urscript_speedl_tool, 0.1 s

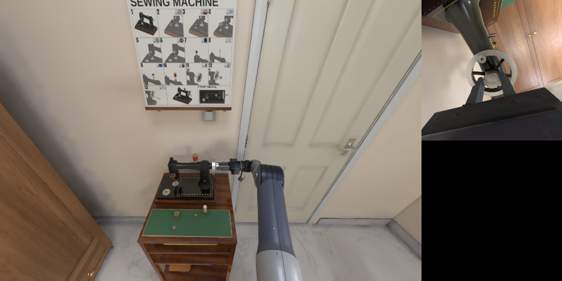R 49 596 652, -100 1 1, -1 -15 -99, 36. Base. Head 0 32. Camera 810, 0 53 85, 100 0 0

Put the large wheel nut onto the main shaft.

speedl(in_tool([0.003, 0.002, 0.002, -0.02, -0.02, 2.12]), a=5)
rq_move(184)
set_base([0.000, 0.000, 0.00])
set_head([0.00, 0.00])
